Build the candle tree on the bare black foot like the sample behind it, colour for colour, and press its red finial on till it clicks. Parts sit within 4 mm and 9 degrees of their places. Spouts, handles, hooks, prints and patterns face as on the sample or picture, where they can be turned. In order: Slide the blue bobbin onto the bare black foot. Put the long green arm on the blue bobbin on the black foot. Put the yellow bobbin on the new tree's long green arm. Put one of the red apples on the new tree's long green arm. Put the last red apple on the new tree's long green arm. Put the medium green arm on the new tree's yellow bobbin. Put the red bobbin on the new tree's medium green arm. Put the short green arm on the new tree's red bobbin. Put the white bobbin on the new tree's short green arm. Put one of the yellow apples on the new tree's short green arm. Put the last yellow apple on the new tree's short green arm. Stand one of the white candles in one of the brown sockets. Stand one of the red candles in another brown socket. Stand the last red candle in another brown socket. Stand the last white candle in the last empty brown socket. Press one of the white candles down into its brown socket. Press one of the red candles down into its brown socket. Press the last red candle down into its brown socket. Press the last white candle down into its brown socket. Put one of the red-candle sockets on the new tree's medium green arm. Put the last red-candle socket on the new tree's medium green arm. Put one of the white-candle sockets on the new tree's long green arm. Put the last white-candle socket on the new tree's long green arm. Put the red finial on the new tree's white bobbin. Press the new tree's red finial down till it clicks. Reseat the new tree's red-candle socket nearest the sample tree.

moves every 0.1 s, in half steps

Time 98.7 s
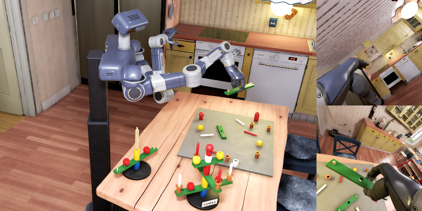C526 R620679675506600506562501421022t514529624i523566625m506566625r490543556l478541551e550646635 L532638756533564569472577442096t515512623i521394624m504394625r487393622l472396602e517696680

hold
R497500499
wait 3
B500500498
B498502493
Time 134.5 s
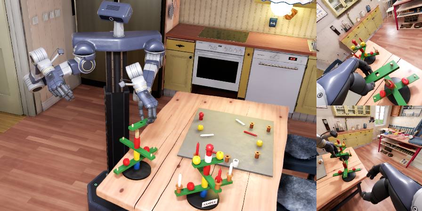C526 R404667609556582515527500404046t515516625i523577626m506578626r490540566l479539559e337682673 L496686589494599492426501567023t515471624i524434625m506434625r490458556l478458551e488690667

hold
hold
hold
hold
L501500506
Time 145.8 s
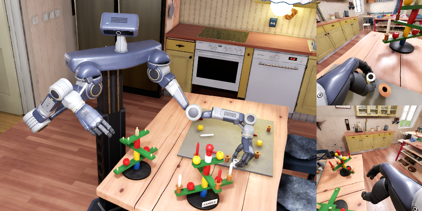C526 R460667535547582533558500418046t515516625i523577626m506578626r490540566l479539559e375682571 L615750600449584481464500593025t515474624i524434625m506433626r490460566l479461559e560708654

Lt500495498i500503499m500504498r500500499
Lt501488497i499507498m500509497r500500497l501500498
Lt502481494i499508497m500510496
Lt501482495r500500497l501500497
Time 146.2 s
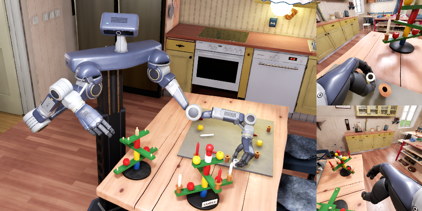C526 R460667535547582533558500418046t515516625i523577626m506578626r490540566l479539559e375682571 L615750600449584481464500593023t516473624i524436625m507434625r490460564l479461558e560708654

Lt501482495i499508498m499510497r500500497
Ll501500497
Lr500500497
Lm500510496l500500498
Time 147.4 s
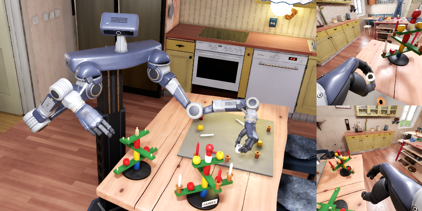C526 R460667535547582533558500418046t515516625i523577626m506578626r490540566l479539559e375682571 L614722596450584480463500593023t516473624i524436625m506435625r490458556l479460551e562701649

L489402460500496500500
L487406452500494500500
L485410444500494500500
L481414439500494500500
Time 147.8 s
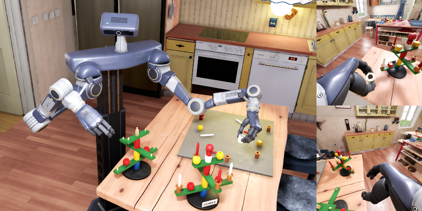C526 R460667535547582533558500418046t515516625i523577626m506578626r490540566l479539559e375682571 L612703586451584479460500592023t516473624i524436625m506435625r490458556l478459551e563691642

L477420435497492499500
L472426431497492499500
L467430426499492498500
L461436425499490498500
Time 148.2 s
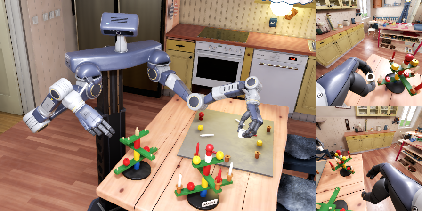C526 R460667534547582533558500418046t515516625i523577626m506578626r490540566l479539559e375682571 L606684568453584475454500589023t516473624i524436625m506435625r490458556l478459551e560681635

L456442424499488498500
L447448425500488500500
L439452427500488500500
L432458431501488497500
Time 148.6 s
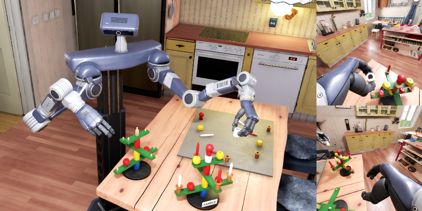C526 R460667534547582533558500418046t515516625i523577626m506578626r490540566l479539559e375682571 L596674553455585472447500585023t516473624i524436625m506435625r490458556l478459551e554674627

L424464436501488497500
L416472443499486498500
L409480450499486498500
L403488461499488498500e436518471
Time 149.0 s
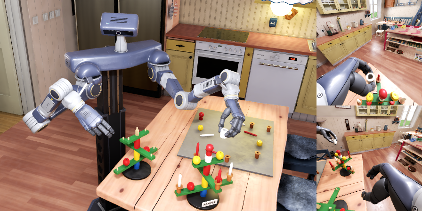C526 R459667534547582533558500418046t515516625i523577626m506578626r490540566l479539559e375682571 L576666537460586467438501579023t516473624i524436625m506435625r490458556l478459551e543674620

L399494468499488498500
L396500479500488500500
L396506486500488500500
L395514493502488499500
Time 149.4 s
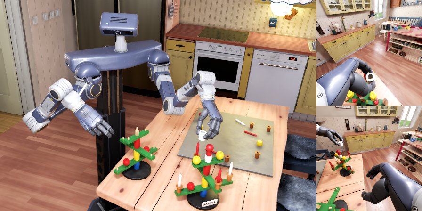C526 R459667534547582533558500418046t515516625i523577626m506578626r490540566l479539559e375682571 L556666531463586464432502573023t516473624i524436625m506435625r490458556l478459551e528681616

L395520501502490499500
L396528507499490498500
L401536511500490500500
L412548514500492500500
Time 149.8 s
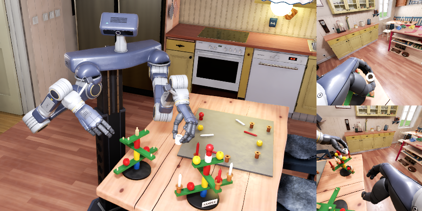C526 R459667534547582533558500418046t515516625i523577626m506578626r490540566l479539559e375682571 L530673531468586461425502566023t516473624i524436625m506435625r490458556l478459551e515691617

L428556516502494499500
L453552512
L476540507
L494522506500500500500
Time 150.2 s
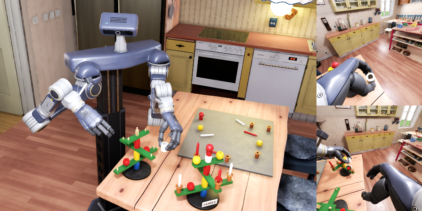C526 R459667534547582533558500418046t515516625i523577626m506578626r490540566l479539559e375682571 L518684533470587460423502564023t516473624i524436625m506435625r490458556l478459551e509701621

hold
hold
hold
L499498503
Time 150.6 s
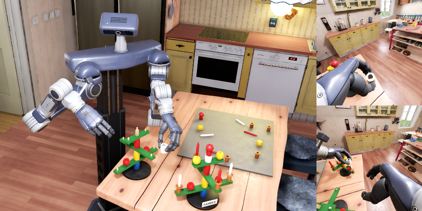C526 R459667534547582533558500418046t515516625i523577626m506578626r490540566l479539559e375682571 L518685534470587460423502564023t516473624i524436625m506435625r490458556l478459551e509701622

hold
B497501500
B488502500
B475505501
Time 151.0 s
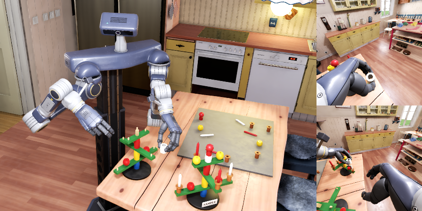C526 R459668536547582534558500419046t515516625i523577626m506578626r490540566l479539559e374682573 L518686535469587461423502564023t516473624i524436625m506435625r490458556l478459551e508701624

B462507501
B451509501
B444511501
B441512501
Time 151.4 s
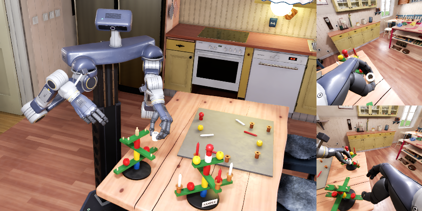C526 R449667559547582533558500419046t515516625i523577626m506578626r490540566l479539559e366682592 L507684558470587460423503564023t516473624i524436625m506435625r490458556l478459551e499702643

B441511501
B444510502
B450510502
B458508501
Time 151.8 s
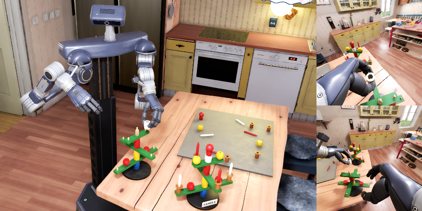C526 R439667581547582534559500419046t515516625i523577626m506578626r490540566l479539559e356682614 L498685580470587460422502563023t516473624i524436625m506435625r490458556l478459551e489701666

B469506500
B481504500
hold
hold
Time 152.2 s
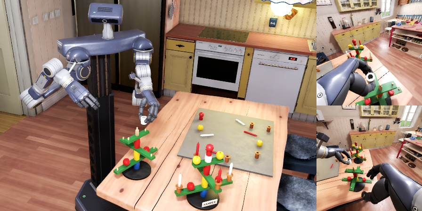C526 R436667588547582533558499419046t515516625i523577626m506578626r490540566l479539559e352682623 L495684587470587460422503563023t516473624i524436625m506435625r490458556l478459551e485701675

L488506491 B500500500
L467508492502500499500
L456504501502500499500
L463502504502500499500
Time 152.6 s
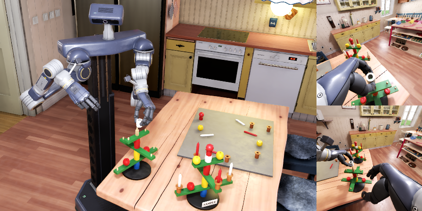C526 R436667587547582534559500419046t515516625i523577626m506578626r490540566l479539559e352682623 L488686585470587461422502563023t516473624i524436625m506435625r490458556l478459551e482701675

L482506501
L499510498
L504512500
L504512502
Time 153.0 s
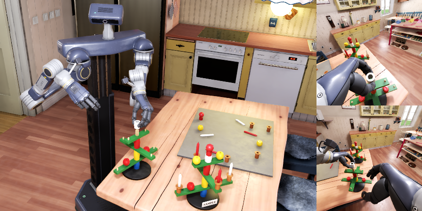C526 R437668587547582534559500419046t515516625i523577626m506578626r490540566l479539559e352682623 L487689584471588462422501563023t516473624i524436625m506435625r490458556l478459551e481702675

L500512504
L499512505
L499516505
L500518504
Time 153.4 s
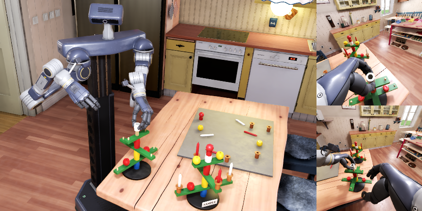C526 R436667587547582534559500419046t515516625i523577626m506578626r490540566l479539559e352682623 L487693585471588462423502563023t516473624i524436625m506435625r490458556l478459551e482704677

L501524502
L501528502
L500528504
L500522504
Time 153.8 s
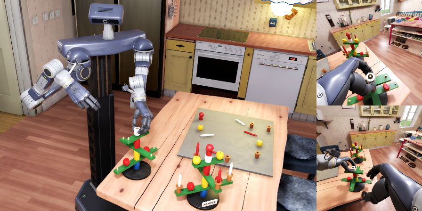C526 R437667587547582534559500419046t515516625i523577626m506578626r490540566l479539559e352682623 L487699585471588462423501563023t516473624i524436625m506435625r490458556l478459551e482708679

L499512503
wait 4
L502498503
hold
hold
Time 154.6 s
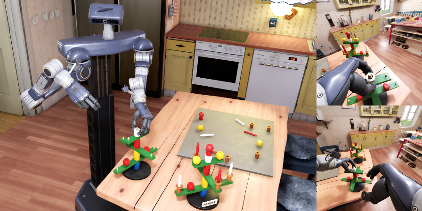C526 R436667587547582534559500419046t515516625i523577626m506578626r490540566l479539559e352682623 L487700585471588462423501563023t516473624i524436625m506435625r490458556l478459551e482709680

hold
Lt500490498i499504499m500505498
Lt500499500i500501500m500501500
Lt500501500i500498500m500499500
Lt500502500i500497500m500497500
hold
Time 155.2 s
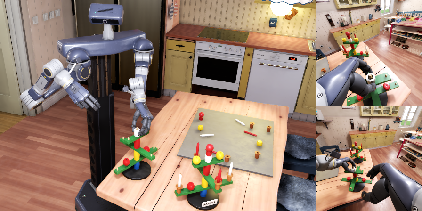C526 R436667587547582534559500419046t515516625i523577626m506578626r490540566l479539559e352682623 L487700585471588462422501563027t515475624i524434625m506433625r490458556l478459551e482709680

Lt500501500
hold
Li500499500m500499500r500500501l500500501
Li500498500r500500503l500500503
L500498504m500499500r500501504l500501503
Lm500499500r500502507l501502505
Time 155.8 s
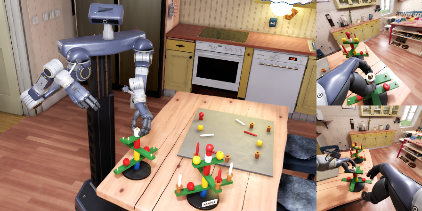C526 R436667587547582534559500419046t515516625i523577626m506578626r490540566l479539559e352682623 L487700585471588462422501563030t515476624i524431625m506431625r490458559l478460553e482709680

Li500499500r500500504l500500503
Lr500500504l500500503
L505488509t500509500i500491500m500492500r500500502l501501502
L510470517r500500502l501501503
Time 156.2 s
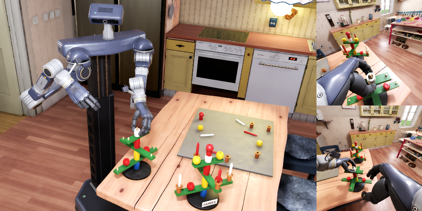C526 R436667587547582534559500419046t515516625i523577626m506578626r490540566l479539559e352682623 L488699585471588462423501563035t515478624i524428625m506428625r490459564l478461558e482708680

L522462524500498500500r500500502
L537468529502496499500
L555488537503492498500m500499500r500501501
L575514543506488494500
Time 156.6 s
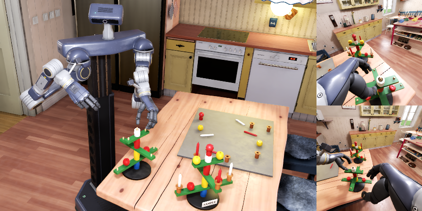C526 R436667587547582534559500419046t515516625i523577626m506578626r490540566l479539559e352682623 L496693591473588462420501560048t515485624i524422625m506422625r490459566l479461560e484707679

L588530549509484495500
L591534553507482496500
L587534555507482496500
L585534558509484495500
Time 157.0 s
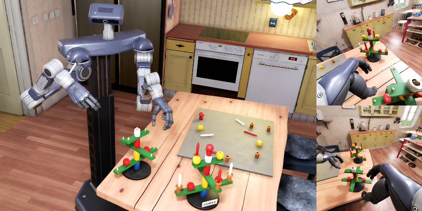C526 R437667587547582534559500419046t515516625i523577626m506578626r490540566l479539559e352682623 L516701602481591464413501550048t515485624i524422625m507422625r490460566l479461560e491713684

L582534562509482495500
L581536563510482497500
L577536565510482497500
L576534571510482497500
